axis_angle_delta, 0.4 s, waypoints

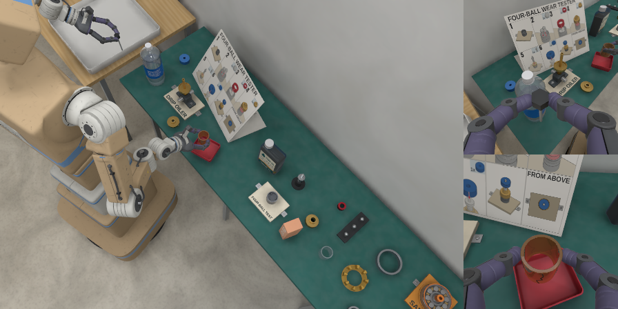R 327 -369 847, 77 -23 -60, -28 -96 0, 40, tips 0 -28 146, 0 29 146. L 405 88 1065, 43 -69 -58, -85 -52 0, 13, tips 0 14 146, 0 -15 146. Base. Camera -211 -814 2274, 35 19 -92, 56 -83 3

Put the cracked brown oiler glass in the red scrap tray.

right position: -0.8 -1.1 -0.7; rotation: -0.04 0.19 -0.98 2.2; gripper: 2.6; thumb: 0.0 1.1 -0.3; index: 0.0 -1.7 -0.4
left position: 0.0 0.0 0.0; rotation: -0.98 -0.10 0.20 0.1; gripper: 0.0; thumb: 0.0 -1.2 -0.5; index: 0.0 1.8 -0.8
base: 0.0 0.0 0.0
